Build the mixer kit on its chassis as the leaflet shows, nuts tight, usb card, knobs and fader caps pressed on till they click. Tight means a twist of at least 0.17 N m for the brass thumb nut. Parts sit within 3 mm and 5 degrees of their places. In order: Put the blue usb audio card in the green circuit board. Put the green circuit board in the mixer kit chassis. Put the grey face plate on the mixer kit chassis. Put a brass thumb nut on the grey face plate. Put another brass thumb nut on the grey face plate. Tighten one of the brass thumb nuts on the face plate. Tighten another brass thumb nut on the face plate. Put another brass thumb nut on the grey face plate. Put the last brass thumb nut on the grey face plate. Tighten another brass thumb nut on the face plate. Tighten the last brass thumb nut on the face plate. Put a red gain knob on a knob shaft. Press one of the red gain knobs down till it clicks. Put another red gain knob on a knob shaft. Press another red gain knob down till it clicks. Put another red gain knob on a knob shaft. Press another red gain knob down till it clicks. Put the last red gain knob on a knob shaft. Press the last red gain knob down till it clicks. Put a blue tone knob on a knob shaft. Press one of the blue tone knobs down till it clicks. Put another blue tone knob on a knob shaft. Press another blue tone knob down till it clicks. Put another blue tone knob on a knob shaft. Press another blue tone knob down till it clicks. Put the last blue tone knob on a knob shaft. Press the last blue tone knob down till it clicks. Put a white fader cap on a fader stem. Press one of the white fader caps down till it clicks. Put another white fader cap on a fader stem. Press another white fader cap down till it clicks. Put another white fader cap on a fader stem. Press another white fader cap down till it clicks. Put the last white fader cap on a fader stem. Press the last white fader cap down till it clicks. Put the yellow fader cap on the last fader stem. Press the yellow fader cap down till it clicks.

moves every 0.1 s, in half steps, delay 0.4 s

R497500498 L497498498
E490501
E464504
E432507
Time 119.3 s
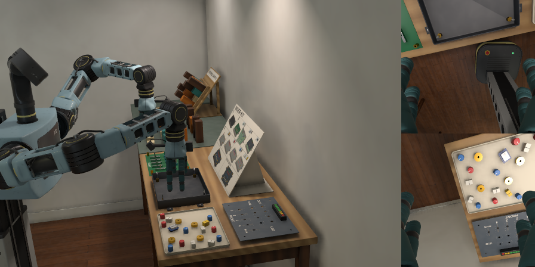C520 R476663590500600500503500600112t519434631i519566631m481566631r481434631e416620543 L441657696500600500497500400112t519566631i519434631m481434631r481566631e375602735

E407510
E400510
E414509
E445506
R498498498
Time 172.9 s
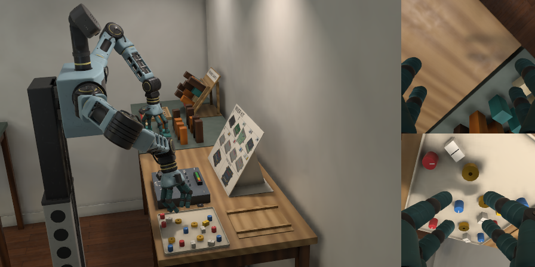C520 R472708626520595478575500566032t519476631i519524631m481524631r481476631e439616576 L435689784499600500421499561099t519558631i519442631m481442631r481557631e389578808

L474508525503408507500e438570533
L472514517502396509500e439590531
L473522501502386511500e442610527
L481526482504382513500e457628520
L489528461505384515500
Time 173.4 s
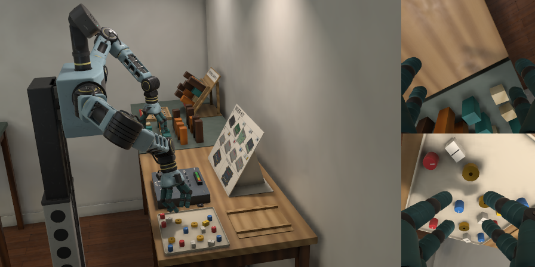C520 R472708626520595478575500566032t519476631i519524631m481524631r481476631e439616576 L432689788497600501403497525099t519558631i519442631m481442631r481557631e381584811

L500526447509390516500e496648499
L511520435511400516500e516642489
L523510427513410515500e539630479
L527502426516422511500e552610474
L528494430519434508500e559592469
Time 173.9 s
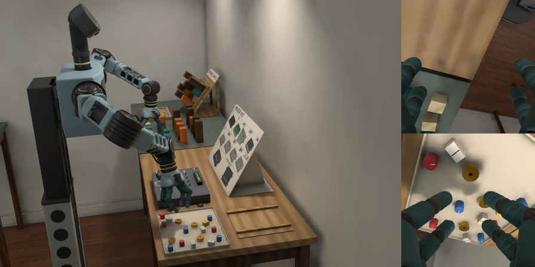C520 R472708626520595478575500566032t519476631i519524631m481524631r481476631e439616576 L428695786488599496421489440099t519558631i519442631m481442631r481557631e370608817

L527490438517446506500e559572469
L522488451516460503500e552552474
L517490467512472500500e539534479
L508494481508484500500
L502496492
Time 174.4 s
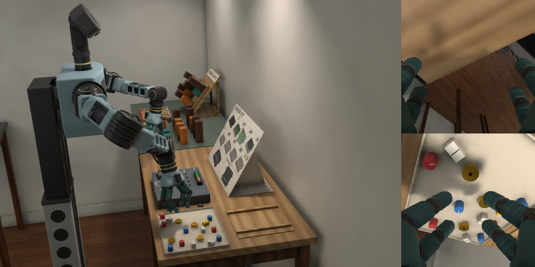C520 R472708626520595478575500566032t519476631i519524631m481524631r481476631e439616576 L433696770481598498475493403099t519558631i519442631m481442631r481557631e377636813

hold
hold
hold
R500504500 Lt500491500i500509500m500509500r500492500
R502512500 Lt500488500i500511500m500511500r500489500
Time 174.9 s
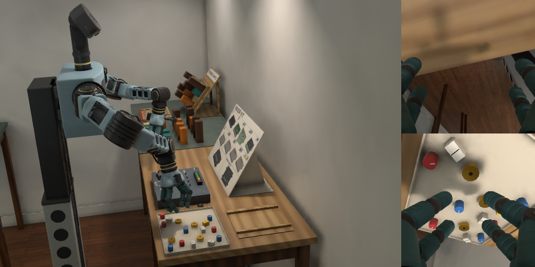C520 R472708626520595478575500566032t519476631i519524631m481524631r481476631e439616576 L436694764480598502492501400099t519558631i519442631m481442631r481557631e385644808

R504522499 Lt500488500i500511500m500511500r500489500
R504532499 Lt500488500i500511500m500511500r500489500
R502540498 L498500500498498500500t500488500i500511500m500511500r500489500
R502546500e514522513 Lt500488500i500511500m500511500r500489500
R500544500502500500500e508528512 Lt500488500i500511500m500511500r500489500
R498538500e506522509 Lt500488500i500512500m500512500r500489500
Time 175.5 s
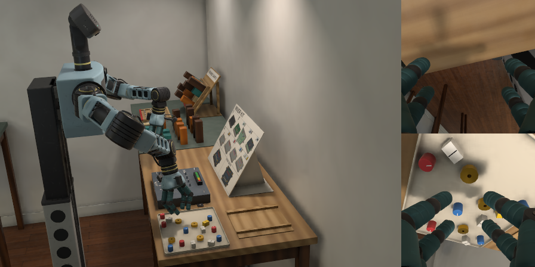C520 R473711626520595477575500566032t519476631i519524631m481524631r481476631e440617577 L436694764480598502492500400076t519545631i519453631m481453631r481547632e385644808

R498526500 L498500500500498500500t500495500i500512500m500512500r500488500
R498514500t500506500i500495500m500494500r500505500 Lt500495500i500505500m500505500r500494500
R498506500 Li500506499m500506499r500494499
Rt500506500i500495500m500494500r500505500 Lt500495499i500505498m500505498r500495498
Rt500506500i500495500m500494500r500505500 L498498500500498500500t500499500i500502500m500502500r500498500
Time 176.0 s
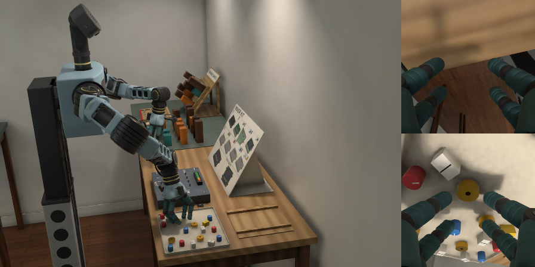C520 R473721626519596478575500566032t519476631i519524631m481524631r481476631e443622580 L436695764480598501493500400041t519527631i519469632m481469632r481532632e385643808

Ri500495500r500505500 Li500501500m500501500r500499500
Rt500503499i500497499m500497499r500502499
R500498500t500506498i500491497m500493497r500507498 Lt500501500
R498488502t500509496i500486494m500488495r500511495
R496472507500498500500m500490496 L498500500
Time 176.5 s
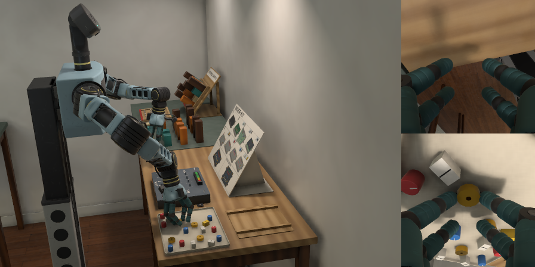C520 R473722626519596478575500566021t519482632i519519632m481517631r481482631e443622581 L436695764480598501494500400030t519523631i519476631m481476631r481524631e385643808

R491446527500490500500t500505498i500492497m500499499r500501499
R481426553500482500500t500504499i500494498m500504502r500496502
R473426584498474500500t500505498i500492497m500503501r500497501
R468442608498468500500t500506498i500490497m500499500r500501500 L498500502
R465466624500462500500t500507497i500489496m500497498r500503498
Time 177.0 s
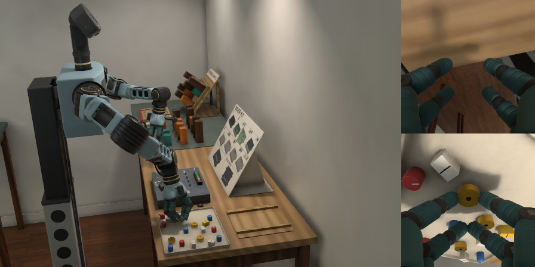C520 R473719627519596478575500567018t519483631i519518631m481506628r481492627e443622580 L436695764480598501494500400031t519524631i519476631m481476631r481524631e385644808

R461486631500460500500t500508497i500487495m500495498r500504498
R457496632500458500500t500507498i500489496m500498499r500502499e576518609
R457498632500458500500t500505499i500490497m500501501r500499501
R457498632502458500500t500504499i500492497m500503501r500498501
R459498633502460500500t500506498i500490497m500501500r500499500
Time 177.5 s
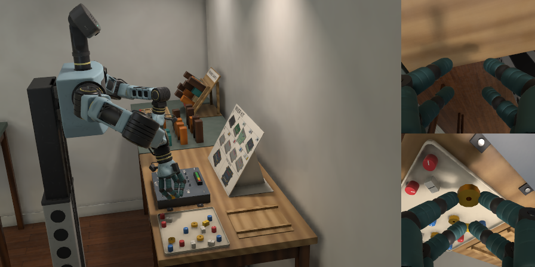C520 R467706648524596483557500582019t519483631i519518631m481507628r481491628e450620587 L436695764480598501494500400031t519524631i519476631m481476631r481524631e385644808

R457500632502460500500t500507497i500489496m500499499r500501499
R457500632502458500500t500508497i500488496m500497499r500503499
R458498630502458500500t500509497i500486495m500496498r500504498
R458498628502458500500m500496498r500504498
R459498622502460500500i500485495r500504499e487516604
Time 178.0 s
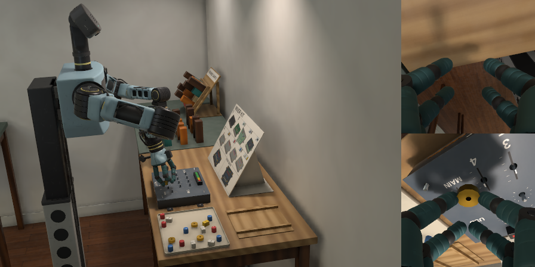C520 R458706679528595491528501596019t519483631i519518631m481508628r481491628e465625614 L436695765480598501494500400031t519524631i519476631m481476631r481524631e385644808

R464498609502464500500
R473498582502474500500
R483500552502482500500
R491500525
hold
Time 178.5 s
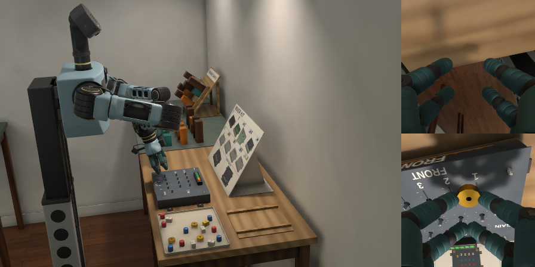C520 R448706709529596500496501600018t519483631i519518631m481506627r481493627e466629642 L436695765480598501494500400031t519524631i519476631m481476631r481524631e385644808

Rt500506498i500490496m500501500r500499500
R498498498502500500500t500503499i500494498m500505502r500495502
hold
R498500498
R500504498m500501501
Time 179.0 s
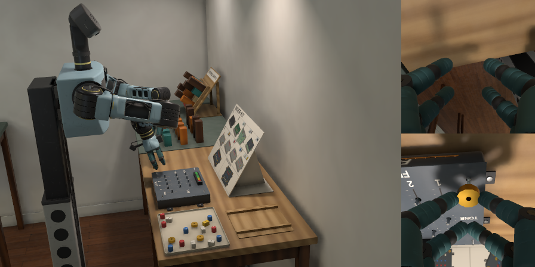C520 R446706719529596504485501599018t519483631i519518631m481506627r481493627e463630652 L436695765480598501494499400031t519524631i519476631m481476631r481524631e385644808

R500508498502500502500
R502512498
R503512496502500502500
R503512496
R500510498502500502500
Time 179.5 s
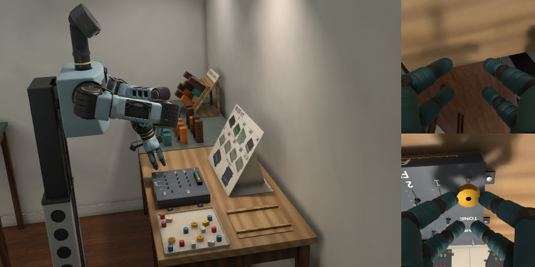C520 R446707719529596504485500599019t519483631i519518631m481510629r481488629e463630652 L436695765480598501494499400031t519524631i519476631m481476631r481524631e385643808

R500510498
R500510498
R500512498
R498512498
R498512498
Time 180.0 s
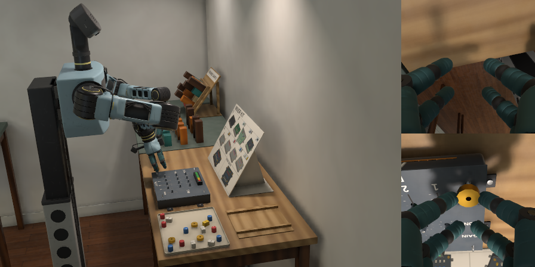C520 R446709719527596505485499599019t519483631i519518631m481510629r481488629e463632651 L436695765480598501494499400031t519524631i519476631m481476631r481524631e385643808

R498508498
hold
Rt500505499i500492497m500499499r500501499
Rt500506499i500490497m500497499r500503499
Rt500507498i500489496m500496498r500504498
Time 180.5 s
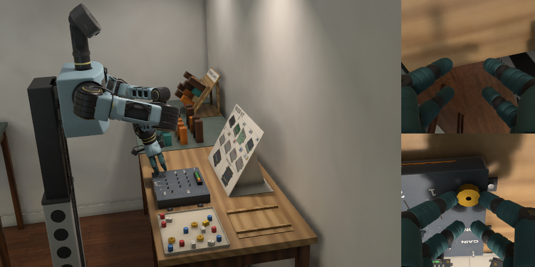C520 R446712719527596505485499599019t519483631i519518631m481510629r481488629e463633651 L436695765480598501494499400031t519524631i519476631m481476631r481524631e385643808

Rt500506498i500490497
Rt500502499i500496499m500501500r500499500
Rt500499500i500501500m500503501r500497501
Rt500497500i500503500m500506501r500494501
Rt500495500i500505500m500507501r500493501
Rt500494500i500506500m500511502r500490502
Rt500496500i500503500m500510502r500491502
Rm500508502r500493502
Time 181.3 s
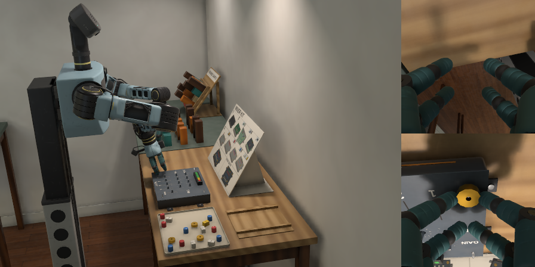C520 R446712719526596505485499599020t519482631i519519631m481508628r481490628e463633651 L436695765480598501494499400031t519524631i519476631m481476631r481524631e385643808

Rm500505501
hold
R498498498m500502500r500498500
R499486494500504500500 L498498487
R501472484500510500500 L499498473
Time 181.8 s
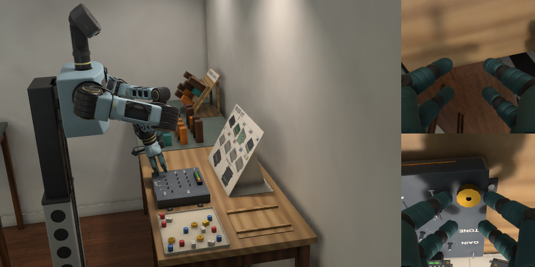C520 R447713719527596505485499599032t519476631i519524631m481520630r481479630e463633651 L436695765480598501494499400031t519524631i519476631m481476631r481524631e385643808

R507460456500528500500 L500498449e529518486
R513458425500548500500 L501498423e549516479
R518470389500572498500e515500417 L500498398e567520469
R523484364498590498500e508510398 L501500384e578524458
R522496349498602500500 L500506376e579534442
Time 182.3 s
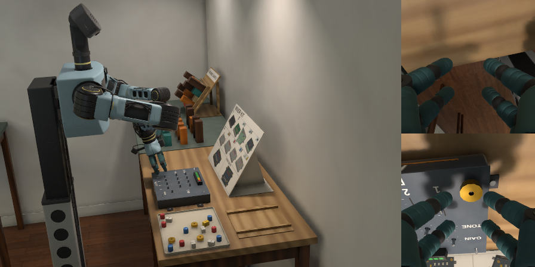C520 R447710718527596504489499599032t519476631i519524631m481523631r481476631e463632651 L436695762480598501494499400031t519524631i519476631m481476631r481524631e386645808

R523500345498606500500 L500514376e577534434
R519500347496606499500 L499528384e569528432
R518500349496606499500 L498540398e554528435
R516500350496606501500 L497538422e535524448
R516500350496606501500 L498530449
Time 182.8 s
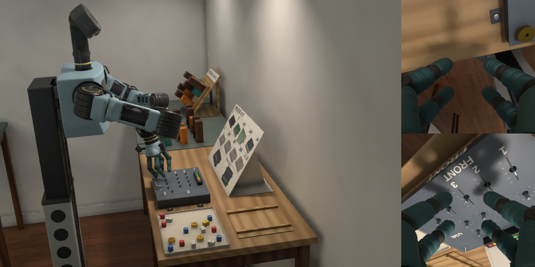C520 R452704690524596488550498587032t519476631i519524631m481524631r481476631e466632631 L437696738480598501494500400031t519524631i519476631m481476631r481524631e401650800

R515500352496606501500 L497516473
R515500356496606499500
R514500360498606500500
R515500362498604500500
R515500364498604502500 L500500502500500500500
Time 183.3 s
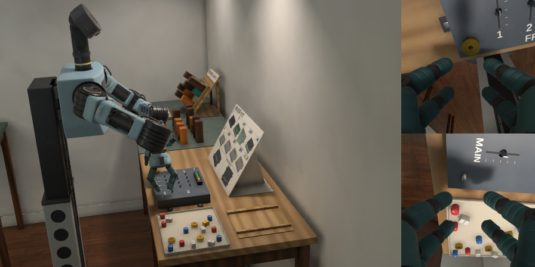C520 R456705656506596473598499522032t519476631i519524631m481524631r481476631e458631600 L437703719480598501494500400031t519524631i519476631m481476631r481524631e412656786

R517500367498604502500
R518506369498602502500
R519516373498600502500
R518536391498586500500
R515552415498568500500
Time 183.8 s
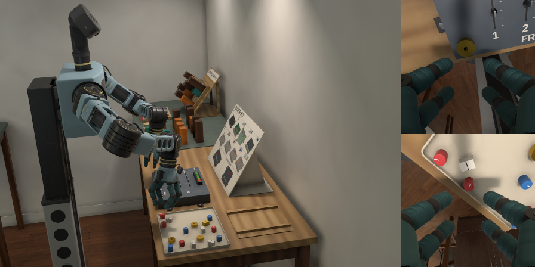C520 R459705624483596477581500442032t519476631i519524631m481524631r481476631e437623576 L437704718480598501494500400031t519524631i519476631m481476631r481524631e412657785

R509552447498542500500
R503540474498522500500
R499522494
hold
hold
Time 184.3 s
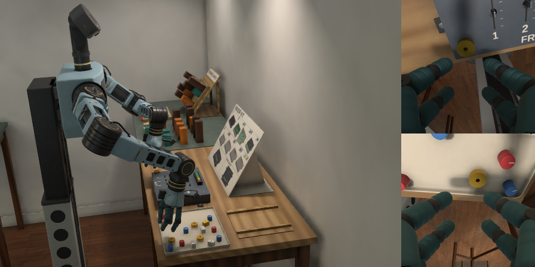C520 R463712599471595493526501403032t519476631i519524631m481524631r481476631e425618569 L437704718480598501494500400031t519524631i519476631m481476631r481524631e412657785

hold
hold
hold
hold
L497500504
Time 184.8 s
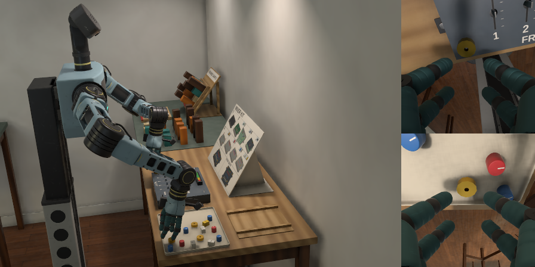C520 R464716597471595494520500402032t519476631i519524631m481524631r481476631e426619569 L437704718480598501494500400031t519524631i519476631m481476631r481524631e412657785

R497498504
L497500504
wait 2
R496502501 L498502502
R494508501 L497506504
R492514500 L497514504
R492520500 L499522504
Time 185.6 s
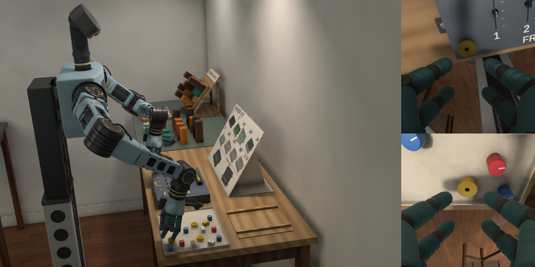C520 R464716597471595494520500402032t519476631i519524631m481524631r481476631e426619569 L437704719480598501494500400031t519524631i519476631m481476631r481524631e412657785

R494520501 L499528504
R496518501 L498530502
R498512502 L498528502
R498508502t500505500i500495500m500495500r500505500 L498524502
Rt500501500i500498500m500498500r500502500 L498516502
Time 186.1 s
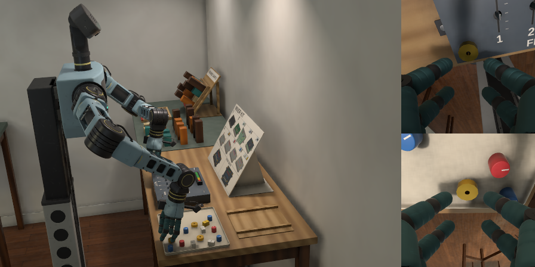C520 R463719597471595494520500402032t519476631i519524631m481524631r481476631e426620570 L437707719480598501494500400031t519524631i519476631m481476631r481524631e412657785

Rt500504499i500493498m500493498r500507498 L498510502t500495500i500505500m500505500r500494500
Rt500504500i500496500m500496500r500504500 Lr500490500
L498502502t500495500r500495500
Rt500498501i500502501m500498501r500503501 Lt500495500i500505500m500505500r500495500
Rm500497501r500503501 Lt500499500i500505500m500505500r500497500
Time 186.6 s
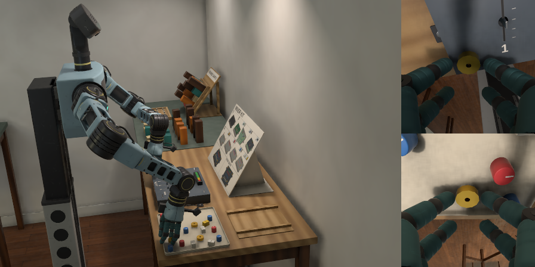C520 R463722597471595494520500402027t519478631i519521631m481521631r481479631e427621570 L437712719480598501494500400031t519524631i519476631m481476631r481524631e410659785

Rt500503499i500497499m500498499r500502499 Lt500499500i500502500m500502500r500499500
Rt500508498i500490497m500493497r500507497 Lt500495498i500505498m500504498r500495498
Rt500511497i500485495m500489495r500511495 Lt500491497i500510496m500509496r500490496
Rt500510497i500485495m500489496r500511496 Lt500489496i500514495m500512495r500487495
Ri500485495m500492497r500508497
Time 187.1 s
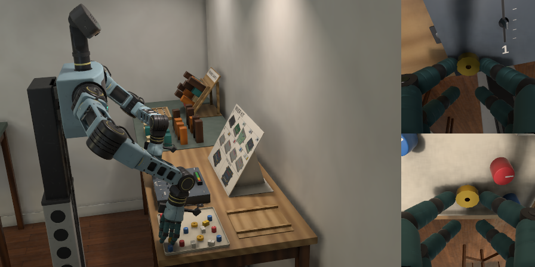C520 R463722597471595494520500402025t519479631i519520631m481516631r481484631e427621570 L437713719480598501494500400020t519519632i519482631m481483631r481516631e410659785

R498494502 Lt500489497i500514495
R499482504500498498500t500510497
R502464511500492498500
R509438526500472500500
R519420547500450500500
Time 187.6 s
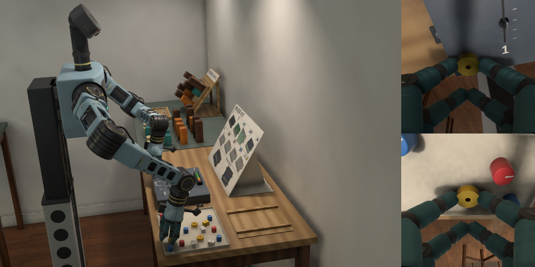C520 R463722597471595494520500402018t519483631i519517630m481507627r481493627e427621570 L437713719480598501494500400018t519517631i519483631m481493627r481506627e410659785

R533428572500424500500e536498515
R541448592500402500500e565510533
R550472608498388502500
R553486613498382500500
R554496617500382500500
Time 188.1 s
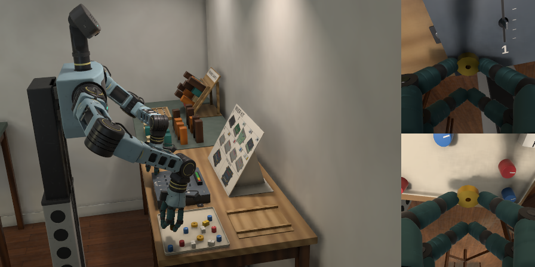C520 R465711602474596489540500408018t519483631i519517631m481507627r481494627e426619570 L437713719480598501494500400018t519517631i519483631m481493627r481506627e410659785

R556498619500382500500
R555498623500382500500
R557498624500380498500
R556498628502380498500
R554498627502382498500
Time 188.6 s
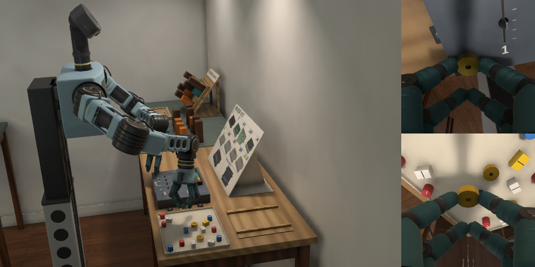C520 R478706626492596472597500474018t519483631i519517631m481507627r481494627e443623580 L437713719480598501494500400018t519517631i519483631m481493627r481506627e410659785

R549498622502390498500
R542498608502402498500e534492564
R531498582502426498500
R520498555502450498500
R509498528502474498500
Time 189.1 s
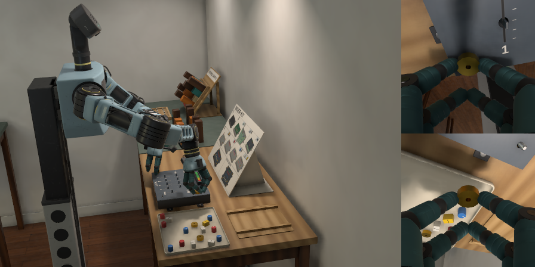C520 R491706655518596477578501563018t519483631i519518631m481507627r481494627e458626598 L437713719480598501494500400018t519517631i519483631m481493627r481506627e410659785

hold
R500498502500498500500
hold
hold
hold
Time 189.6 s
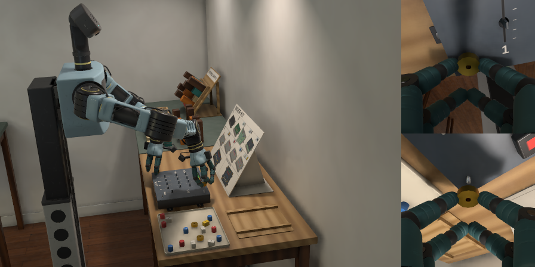C520 R498706670527596488541500591018t519483631i519518631m481507627r481494627e463625608 L437713719480598501494500400018t519517631i519483631m481493627r481506627e410659785

hold
hold
R496500499
hold
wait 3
R498502502
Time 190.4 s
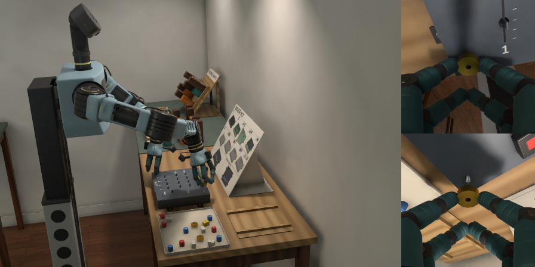C520 R498706670527596488541500591018t519483631i519518631m481507627r481494627e463625608 L437713719480598501494500400018t519517631i519483631m481493627r481506627e410659785

R498508502500500498500
R498512502
R498512502502500498500
R498512502
R498510500
R498510502
R496510501
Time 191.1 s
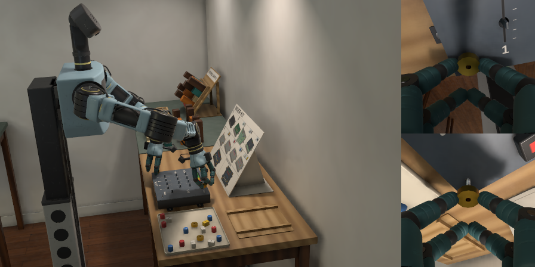C520 R497708670527596488541500591018t519483631i519518631m481507627r481494627e463625608 L437713719480598501494500400018t519517631i519483631m481493627r481506627e410659785

R496512501
R498512500
R498510500
R498506502
hold
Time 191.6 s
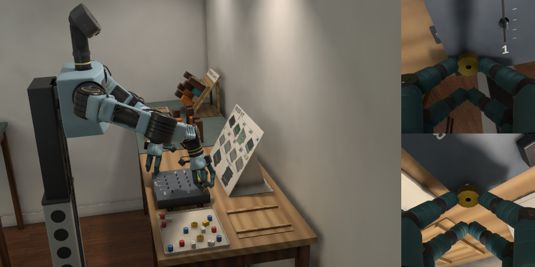C520 R497710670527596489541499591018t519483631i519518631m481507627r481494627e463627609 L437713719480598501494500400018t519517631i519483631m481493627r481506627e410659785

hold
R496500497500528498500 L499500506500528500500
R495500495500558500500 L500500510500558500500
R491500492500594500500 L504498513500594500500
R487500493500620500500 L505498515500620498500
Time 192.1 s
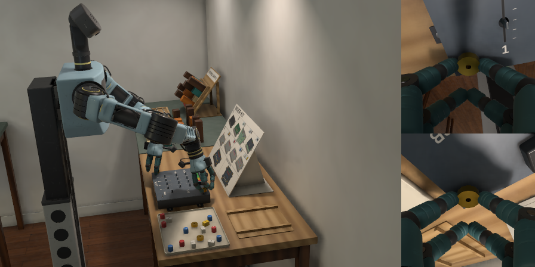C520 R497712670527596489541499591018t519483631i519518631m481507627r481494627e463628609 L437713719480598501494500400018t519517631i519483631m481493627r481506627e410659785

R485500493500634500500 L509500514500634498500e543464500
R484500497498638500500 L514500513500638500500
R484500501498640500500 L516498509502640500500
R483500503498640500500 L517498506502640500500
R484500507500640498500 L518500502500640500500e529456508
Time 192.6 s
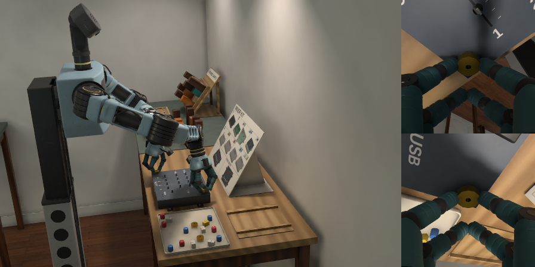C520 R496712668516596475587499550018t519483631i519518631m481507627r481494627e463631614 L438713722485598512437500423018t519517631i519483631m481493627r481506627e414656784

R486500509500640498500 L517500497500640500500
R487500512500640500500 L515498495500640500500
R489500514500640500500 L514500491500640500500
R493500515500640500500 L511500488500640500500e515452517
R497500516500640500500 L507498485500640500500e515448517
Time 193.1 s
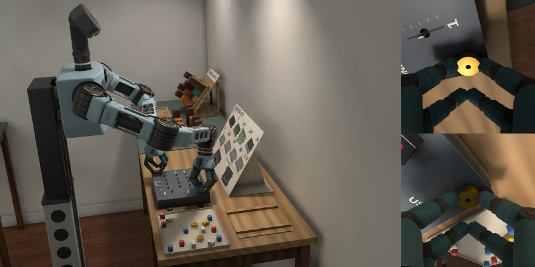C520 R491712668484596475583499444018t518483631i519517631m481507627r481494627e463637620 L443713723504598519403500523018t519517631i519483631m481493627r481506627e422647785

R501500515500640500500 L503500484500640500500e513446515
R505500515500640500500 L500500482500640500500
R508500512500640500500t500508497i500484494 L495500483500640500500
R510500510500640500500 L491498484500640502500
R513500507502640500500 L489498485500640502500
